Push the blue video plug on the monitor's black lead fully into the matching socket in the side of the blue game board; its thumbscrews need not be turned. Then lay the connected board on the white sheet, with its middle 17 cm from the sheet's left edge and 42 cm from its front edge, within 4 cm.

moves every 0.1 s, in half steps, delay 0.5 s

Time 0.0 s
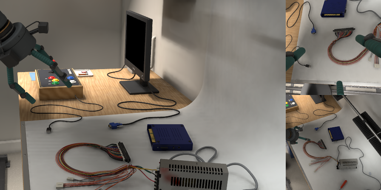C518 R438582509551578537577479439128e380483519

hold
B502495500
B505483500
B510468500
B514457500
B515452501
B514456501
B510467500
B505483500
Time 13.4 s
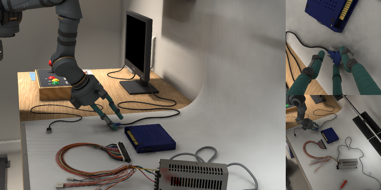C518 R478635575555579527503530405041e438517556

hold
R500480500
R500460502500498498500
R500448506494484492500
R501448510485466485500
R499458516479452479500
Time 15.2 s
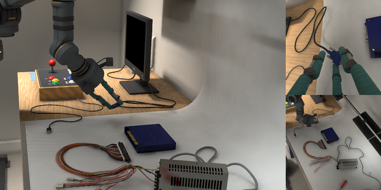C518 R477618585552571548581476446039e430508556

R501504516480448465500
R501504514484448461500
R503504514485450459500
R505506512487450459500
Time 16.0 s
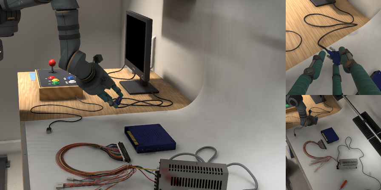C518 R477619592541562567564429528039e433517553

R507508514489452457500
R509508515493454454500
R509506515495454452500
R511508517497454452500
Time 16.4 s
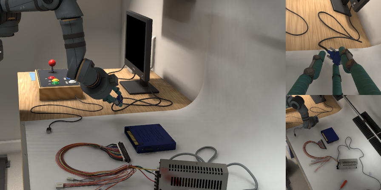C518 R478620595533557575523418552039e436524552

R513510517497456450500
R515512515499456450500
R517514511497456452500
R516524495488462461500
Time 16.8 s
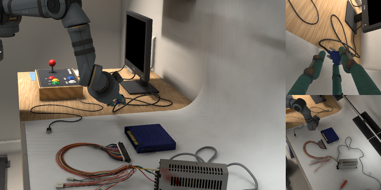C518 R480621598522553582475422558039e440532552

R515530479476468471500
R513532459457474485500
R519532445439480494500
R519528449432484498500
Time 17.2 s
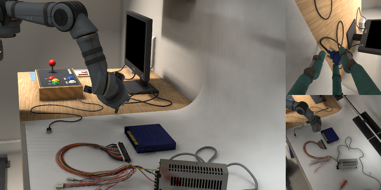C518 R483623601511548587431441541039e445541553

R519522457432486496500e495446576
R518518463432486494500e488454589
R516516469429488492500e488464599
R519514477429488492500e487472605
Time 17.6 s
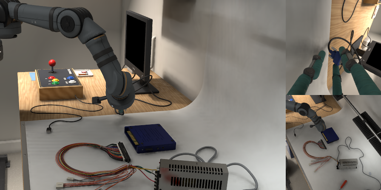C518 R486629594500565576414462533040e448538557

R517510483429488490500e485486609
R517506489431490488500e475502612
R516502493431490486500e475520612
R516500497431490484500e471542612
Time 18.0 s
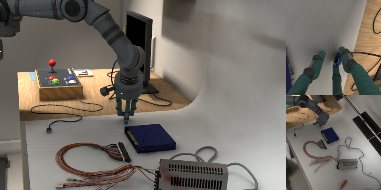C518 R489634585496593536408482536040e447529574

R518498499433490482500
R518498499435492480500
R516500501434492478500
R516498501437494480500
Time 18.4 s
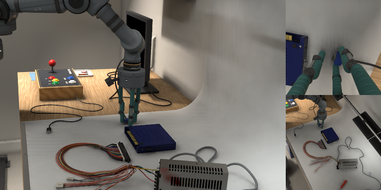C518 R493635582502599486405506530040e443529597

R516500497443498480500
R515502487475500490500e491564509
R517502477516500503500e500480476
R512500475535502510500e515438459
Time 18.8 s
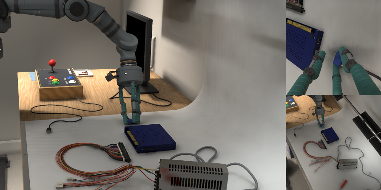C518 R496634582516580442405529514039e437544617

R509500477535502510500
R507502488522500507500
hold
hold
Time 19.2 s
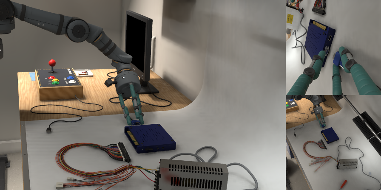C518 R500634581524559423408540502039e436556620

hold
R500500500
hold
hold
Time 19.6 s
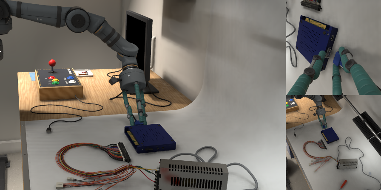C518 R502634577519575436406533510039e439547614

R500498502496502498500
R502498504492502497500
R502498504488502495500
R500498502488502495500
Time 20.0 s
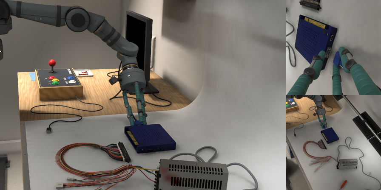C518 R502634577519574436406533510039e439547614

hold
hold
hold
R509500477
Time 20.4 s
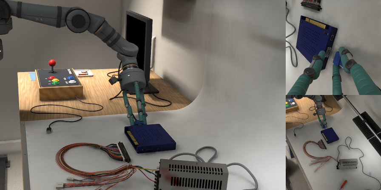C518 R502633578520571433407535509039e439550616

R515500457
R514502465
R505500488
hold
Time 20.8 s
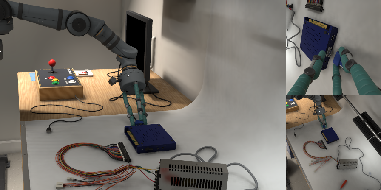C518 R502633578521568430408537509039e439552617

hold
R500500502500500500510
R500500502500500500505
hold
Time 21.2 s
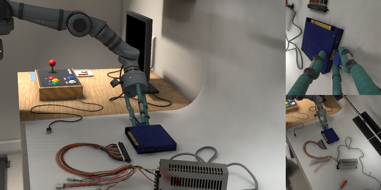C518 R504633571521568430408537509039e440551613

hold
R500500500500500500503
hold
R500500500500500500507
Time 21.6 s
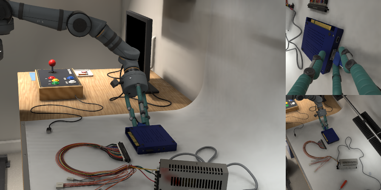C518 R504633572521568430408537509041e440552613

R500498500
R500492500500500500503
R500478500
R500464500502504500540
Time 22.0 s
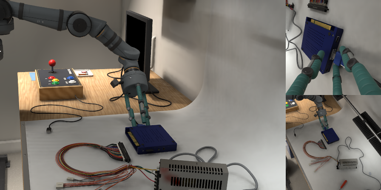C518 R504633572521568430408537509047e440552613

R500466498512518493540
R502476494523534487540
R503484490531542484536
R503492492533544484531
